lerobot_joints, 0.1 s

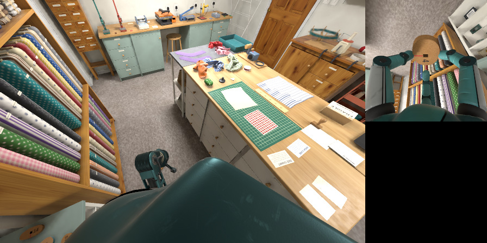R joints 29 -7 139 -27 -111 -102, 329 -148 907, 38 8 -92, 37 90 24, 56, tips 0 -39 152, 33 19 152, -28 16 151. Torso joints 694. Base. Head -54 53. Camera 74 -61 1581, 35 -49 -80, -81 -58 0
{"j1.pos": 29.1, "j2.pos": -6.6, "j3.pos": 138.9, "j4.pos": -26.8, "j5.pos": -110.9, "j6.pos": -102.3, "grip.pos": 38, "thumb_x.pos": 0.0, "thumb_y.pos": -38.5, "thumb_z.pos": 151.9, "index_x.pos": 33.3, "index_y.pos": 19.2, "index_z.pos": 152.1, "middle_x.pos": -27.8, "middle_y.pos": 16.0, "middle_z.pos": 150.8, "t1.pos": 694.4, "forward.pos": 0.0, "left.pos": 0.0, "turn_left.pos": 0.0, "pan.pos": -54.5, "tilt.pos": 53.3}

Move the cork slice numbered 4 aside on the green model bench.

{"j1.pos": 29.3, "j2.pos": -6.7, "j3.pos": 139.0, "j4.pos": -26.7, "j5.pos": -110.8, "j6.pos": -102.3, "grip.pos": 28, "thumb_x.pos": 0.0, "thumb_y.pos": -34.9, "thumb_z.pos": 151.1, "index_x.pos": 30.0, "index_y.pos": 14.0, "index_z.pos": 151.1, "middle_x.pos": -27.6, "middle_y.pos": 15.8, "middle_z.pos": 150.8, "t1.pos": 694.4, "forward.pos": 32.1, "left.pos": 0.7, "turn_left.pos": 2.9, "pan.pos": -54.5, "tilt.pos": 53.4}
